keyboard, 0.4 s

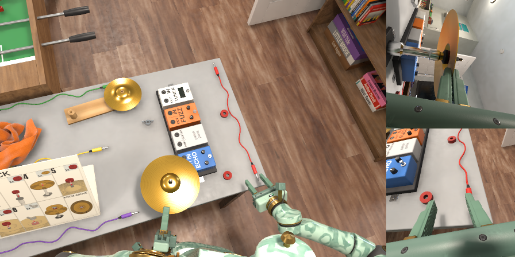R 325 1131 251, -32 57 75, 92 0 40, 50. L 3 1084 135, 10 -23 97, -5 -97 -22, 1. Base. Camera 1204, 8 93 37, 100 -8 0

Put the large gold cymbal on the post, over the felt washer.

L> z29
